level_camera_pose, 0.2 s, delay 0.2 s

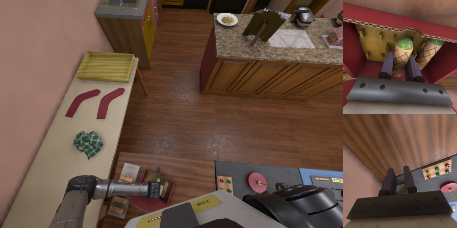R 117 699 -333, -3 100 1, 35 0 94, 20. L -104 891 -176, -4 99 -11, 94 0 -35, 29. Base. Camera 1806, 0 93 36, 100 0 0
R529675167497600501535500594020 L474723206496599489594500465029 B500500500

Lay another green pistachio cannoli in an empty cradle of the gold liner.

L474728206496599489594500465028
